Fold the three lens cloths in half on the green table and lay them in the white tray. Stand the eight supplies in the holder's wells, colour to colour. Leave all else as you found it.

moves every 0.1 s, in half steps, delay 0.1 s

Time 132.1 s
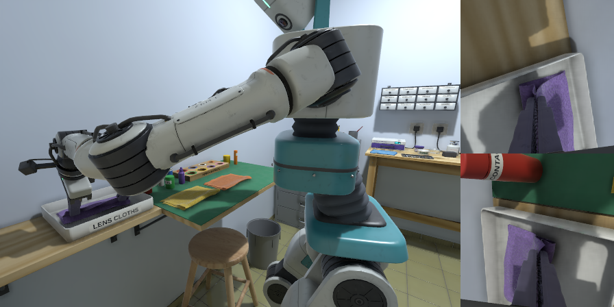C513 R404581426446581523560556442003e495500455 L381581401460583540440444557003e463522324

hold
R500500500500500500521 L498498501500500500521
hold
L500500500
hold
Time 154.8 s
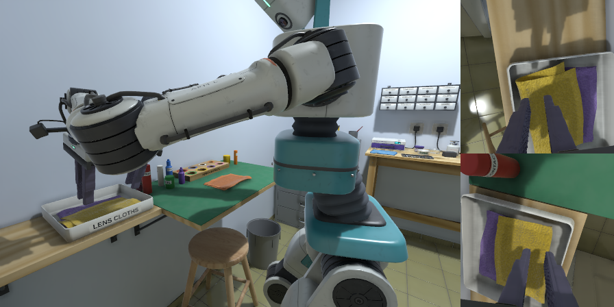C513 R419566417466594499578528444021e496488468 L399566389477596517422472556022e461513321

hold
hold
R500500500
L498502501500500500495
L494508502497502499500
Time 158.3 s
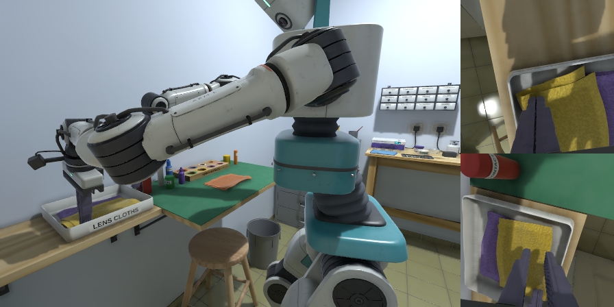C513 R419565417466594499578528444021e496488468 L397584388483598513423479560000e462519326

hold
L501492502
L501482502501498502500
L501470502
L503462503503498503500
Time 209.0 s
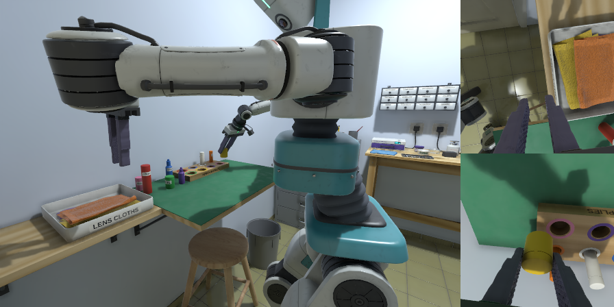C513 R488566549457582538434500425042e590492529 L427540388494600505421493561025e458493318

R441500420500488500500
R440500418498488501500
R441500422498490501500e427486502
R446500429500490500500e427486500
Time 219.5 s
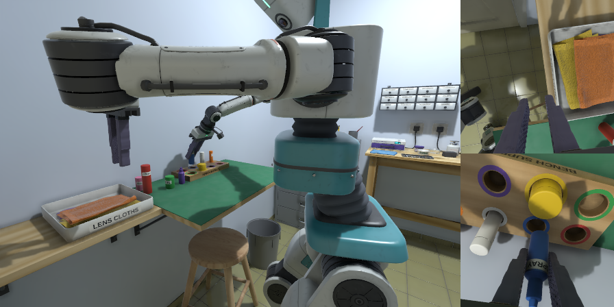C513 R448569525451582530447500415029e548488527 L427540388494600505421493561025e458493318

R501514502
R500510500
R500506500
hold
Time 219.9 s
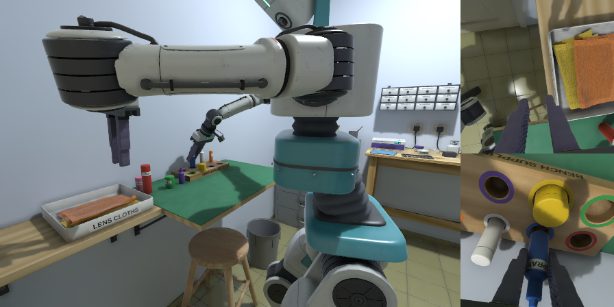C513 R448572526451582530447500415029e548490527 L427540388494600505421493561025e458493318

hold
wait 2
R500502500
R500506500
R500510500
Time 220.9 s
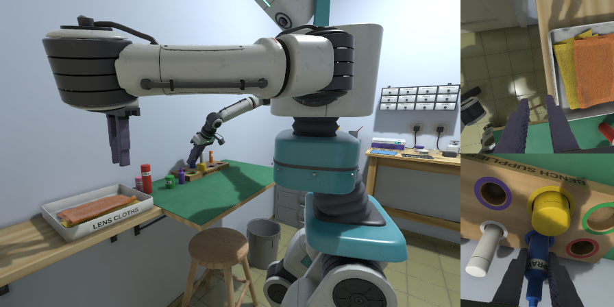C513 R448576526451582530447500415029e547491527 L427540388494600505421493561025e458493318

R498512501
R499508498
R499504498
hold
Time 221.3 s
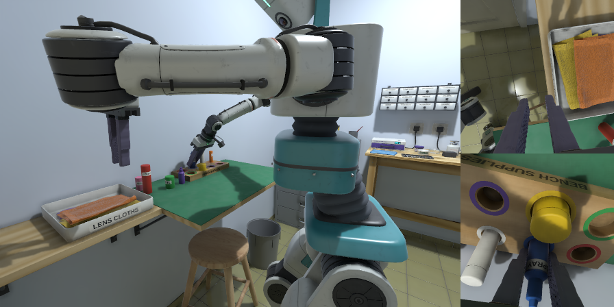C513 R448578525451582530447500415029e546492526 L427540388494600505421493561025e458493318

R500500500
hold
R500500500500500500515
hold
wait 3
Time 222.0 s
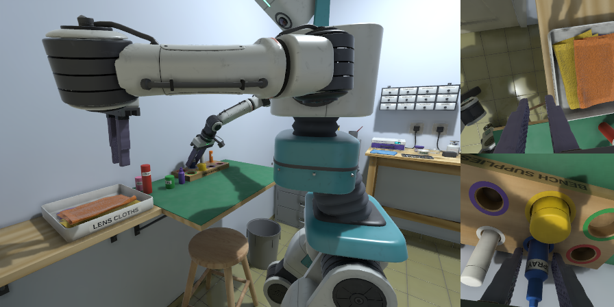C513 R448578525451582530447500415044e546492526 L427540388494600505421493561025e458493318

hold
R506494498
R509486495
R514476491
R519466488
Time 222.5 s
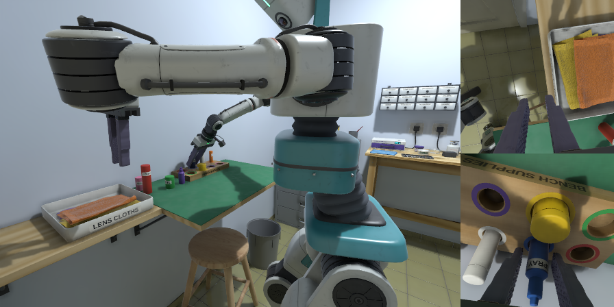C513 R449577525451582530447500415044e547492527 L427540388494600505421493561025e458493318

R525454486e525478507 Le500502500
R528448483e530476507
R530454476e527484506
R529466467499498498500e520488504
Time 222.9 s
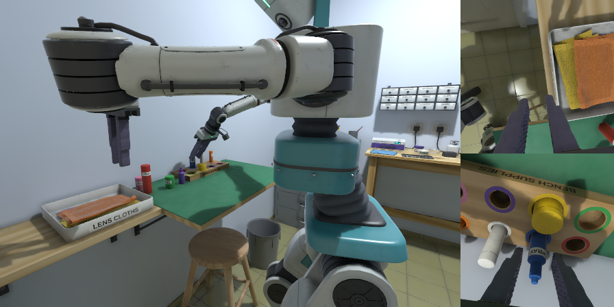C513 R454567522451582530447500415044e553488528 L427541388494600505421493561025e458494318

R519476448500496500500
R508486428500494500500
R497492413500492500500
R490494409500492500500e446492484
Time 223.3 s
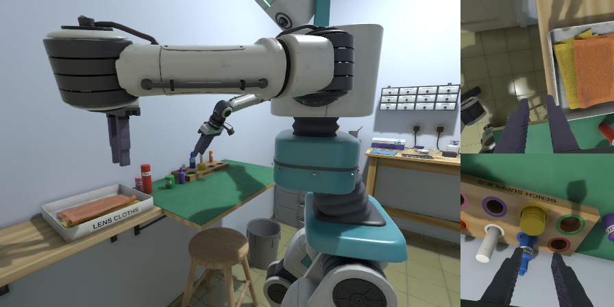C513 R459562511450582529450500414044e554486529 L427540388494600505421493561025e458493318

R485500414499494498500e439490480
R482504424499494498500e438496476
R478510425500492500500
R477518430500492500500
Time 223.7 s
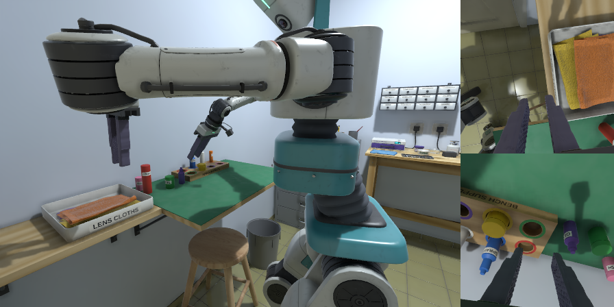C513 R455561490449582526455500411044e538485523 L427540388494600505421493561025e458493318

R478524446500492500500
R480528464498494501500
R479536486498496501500
R473540507e482518489
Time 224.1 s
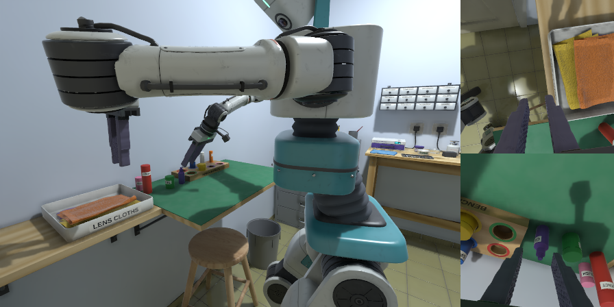C513 R451567479448582523459500409044e531489519 L427540388494600505421493561025e458494318

R473542513e484514490
R476538512
R482530508
R485522507
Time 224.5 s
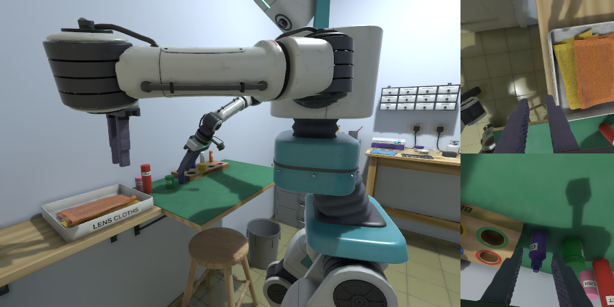C513 R445575482448582523460500409044e528492517 L427541388494600504421493561025e458494318

R489516506
R493510504
hold
hold
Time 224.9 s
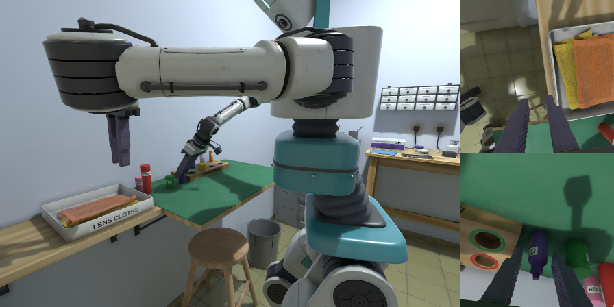C513 R443579483448582523460500409044e527494516 L427540388494600505421493561025e458494318

R500500500
hold
R500500500500500500496
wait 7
R500500500500500500496
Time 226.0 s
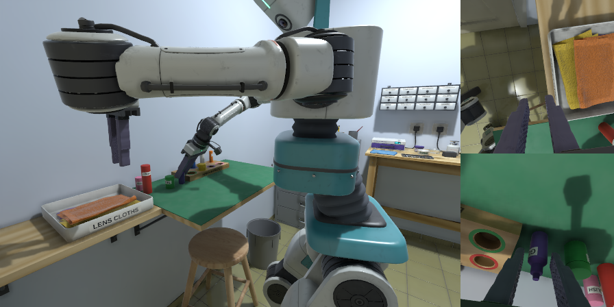C513 R443579483448582523460500408040e527494516 L427540388494600505421493561025e458494318

hold
R500500500500500500496
hold
R500500500500500500496
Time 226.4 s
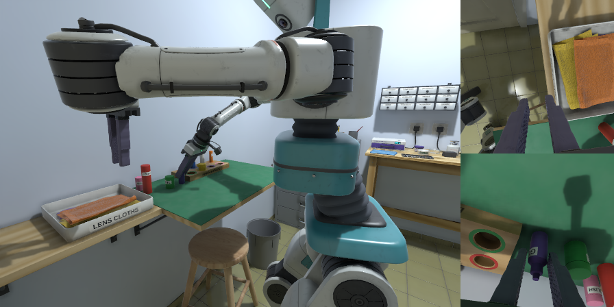C513 R443579483448582523460500408032e527494516 L427540388494600505421493561025e458494318

hold
R500500500500500500496
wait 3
R500492500
R500482500
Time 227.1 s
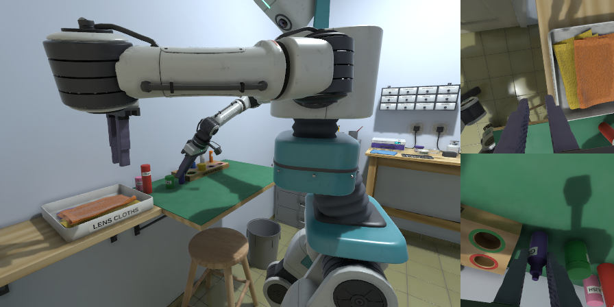C513 R443579483448582523460500408027e527494516 L427540388494600505421493561025e458494318

R500468500
R501460502
R504454507500502500500
R509450514500504500500e516466510
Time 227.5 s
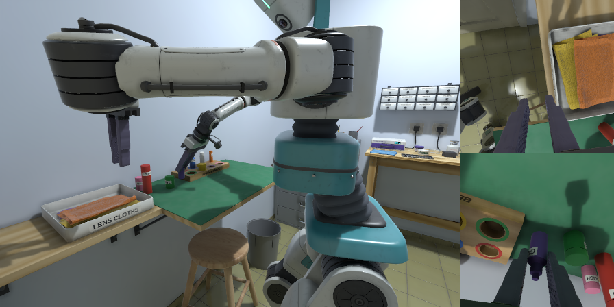C513 R443570483448582523459500409027e529490518 L427540388494600505421493561025e458494318

R521450531500506500500
R531454551500506500500
R539468561500506500500
R540482567500508500500
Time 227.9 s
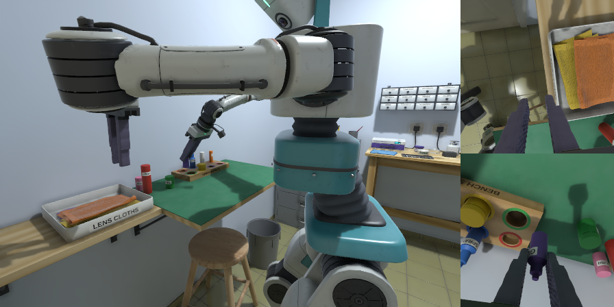C513 R448561491448582525456500410027e535485521 L427541388494600505421493561025e458493318

R546494571501510497500
R549498575502510499500
R550500578500510500500e576498520
R550500578500510500500
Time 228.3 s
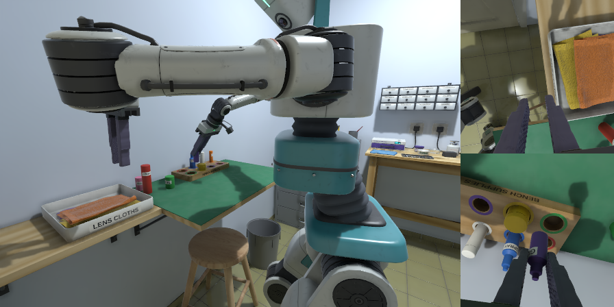C513 R458560507450582529450500413027e550486528 L427540388494600505421493561025e458493318

R548500571500510500500
R544502566500510500500
R538514559499508498500
R532526553501506497500
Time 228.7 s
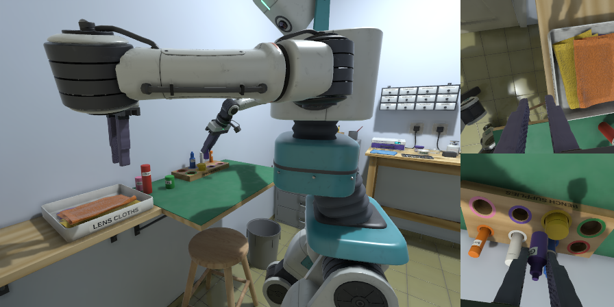C513 R468560523452582532444499417027e566487530 L427540388494600505421493561025e458494318

R522534537502506499500
R512534519
R506532506e498500501
R503526501
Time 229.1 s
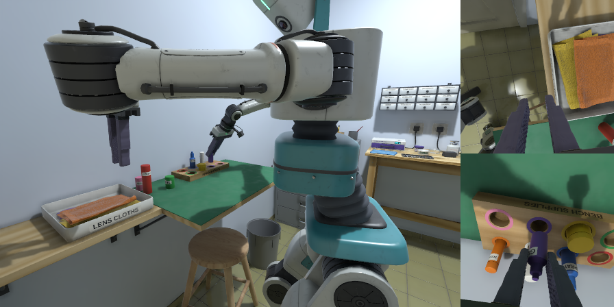C513 R473567529454582534441500419027e572490531 L427540388494600505421493561025e458494318

R500518500
R500512500
R500506500
hold
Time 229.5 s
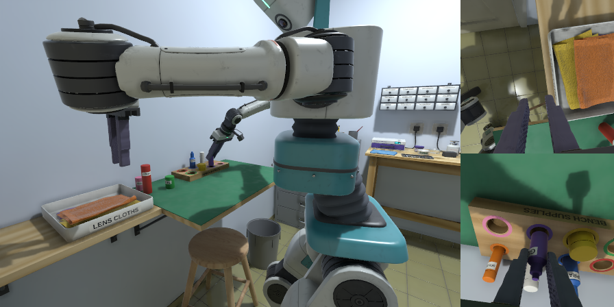C513 R473571530454582534441500419027e570490531 L427541388494600505421493561025e458494318

hold
R500500500
R500502500
R500506500
R500510500
R500514500
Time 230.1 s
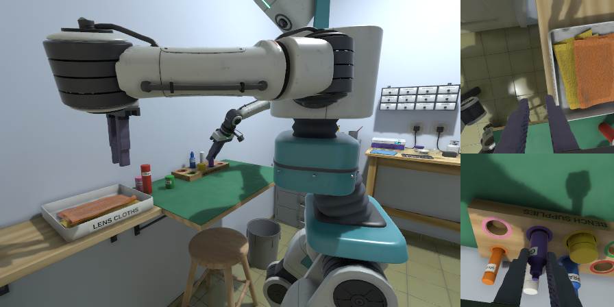C513 R473572530454582534442500419027e570490531 L427540388494600505421493561025e458494318

R500518500
R500518500
R500516500
R500512500
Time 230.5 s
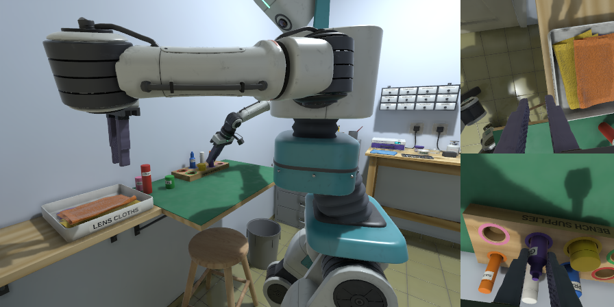C513 R473576530454582534442500419027e569491531 L427540388494600505421493561025e458494318

R500510500
hold
hold
hold
R500500500500500500515
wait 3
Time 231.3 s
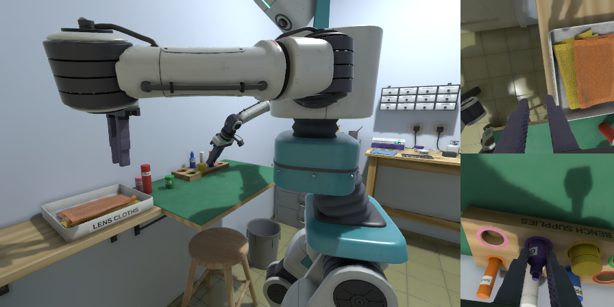C513 R473577530454582534441500419027e568491531 L427540388494600505421493561025e458494318

hold
hold
hold
hold
R503494497500500500511
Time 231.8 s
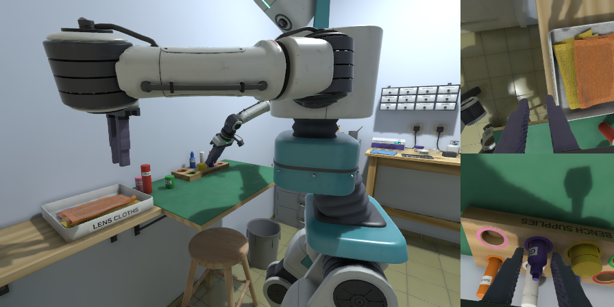C513 R473577530454582534441500419042e568491531 L427540388494600505421493561025e458494318

R508486493
R513474489
R519466488
R526456481
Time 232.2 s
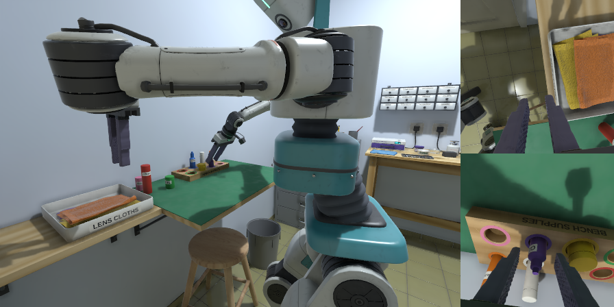C513 R475573528454582534442500419053e571491531 L427540388494600505421493561025e458494318

R528450476
R515460468500496500500
R497476457500494500500
R473486435500492500500e454486502
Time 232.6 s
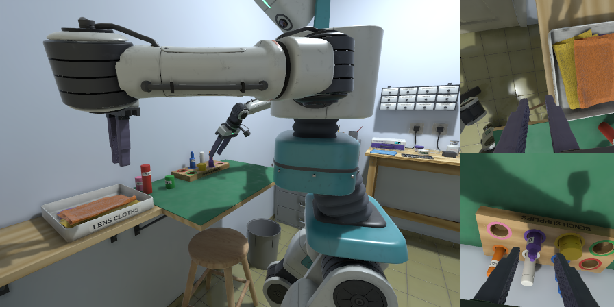C513 R479564522453582533443500418053e577490531 L427540388494600505421493561025e458494318

R456490415500490500500e422482500
R445492408500490500500
R442494410499490498500
R441494414499490498500
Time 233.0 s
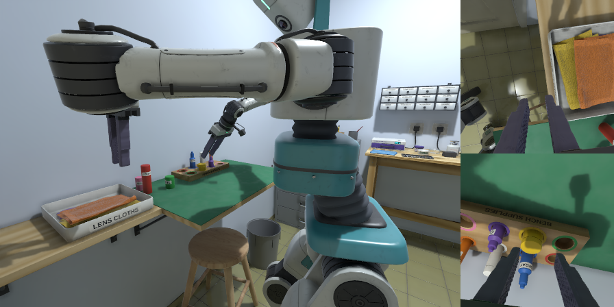C513 R469562504451582530449500414053e562487530 L427541388494600505421493561025e458494318

R440494416500490500500
R440494416498488501500e412490467
R440494416498488501500e414488460
R438494417501488502500e416492455
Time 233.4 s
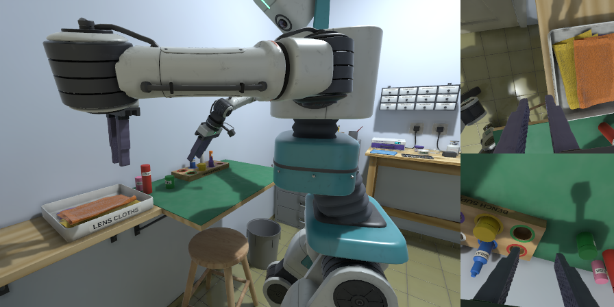C513 R455560483449582525457500410053e536484522 L427540388494600504421493561025e458494318

R438496417501488502500e421498452
R441496422498488501500e432500451
R445498427498490501500
R444498432500492500500
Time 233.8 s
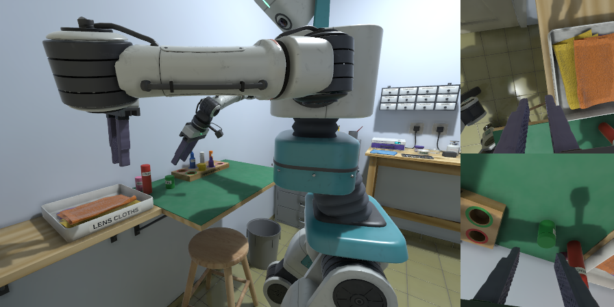C513 R443560468447582521464500407053e523484513 L427541388494600504421493561025e458494318

R442500439500492500500
R439500448
R441504460499496503500e463506455
R446508477499496503500e471504463
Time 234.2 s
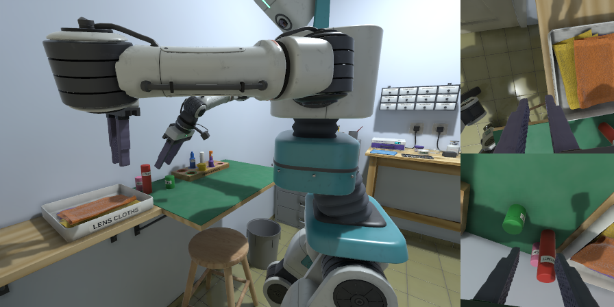C513 R429560454446582518468500405053e510486499 L427540388494600504421493561025e458494318

R454514494
R458528507500498500500
R462540512
R466542513
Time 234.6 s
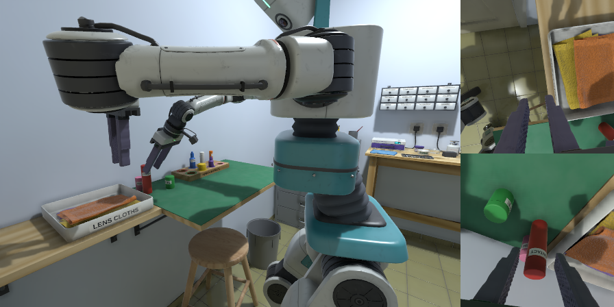C513 R420565454446582518469500405053e507488495 L427540388494600505421493561025e458494318

R470536512
R475530508
R483524506
R489518504
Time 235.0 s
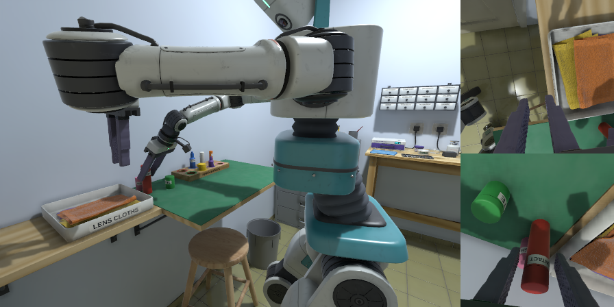C513 R414572456446582518469500405053e505494492 L427540388494600505421493561025e458494318

R492512502
hold
hold
hold
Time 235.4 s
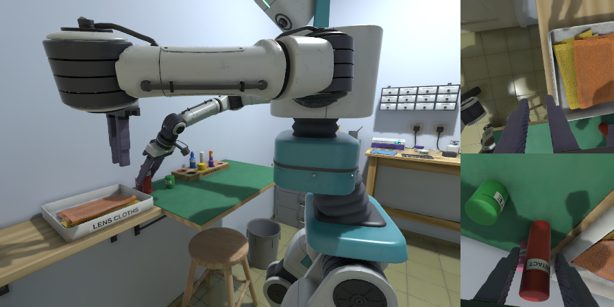C513 R413574456446582518469500405053e504496491 L427540388494600505421493561025e458494318

R501500502500500500496
hold
R500500500
R499500498500500500496
hold
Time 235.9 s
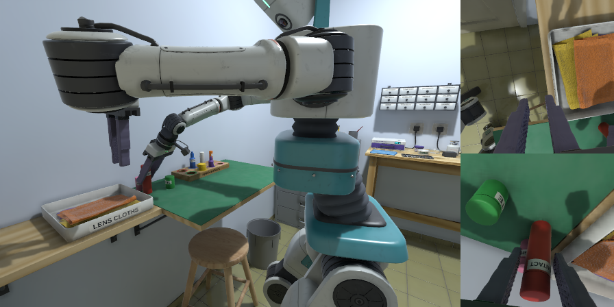C513 R413574457446582518469500405049e504496491 L427540388494600505421493561025e458494318

R500500500500500500496
hold
R500500500500500500496
R500500500
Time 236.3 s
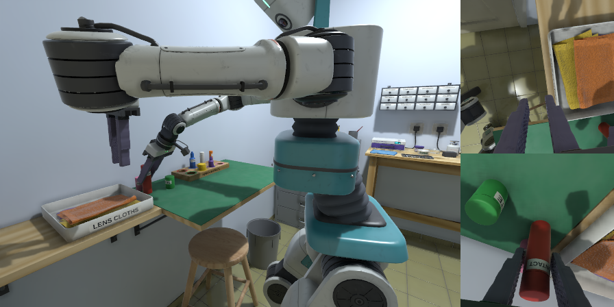C513 R413574456446582518469500405041e504496491 L427540388494600505421493561025e458494318

R500500500500500500496
hold
R500500500500500500496
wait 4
R500490500
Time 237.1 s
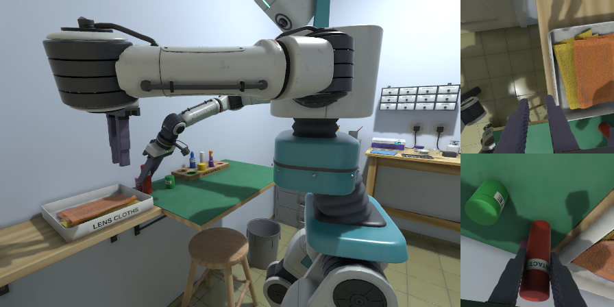C513 R413574456446582518469500405034e504496491 L427540388494600505421493561025e458494318

R501478502
R501466502e502478506
R504460505e506470511
R508458518500502500500
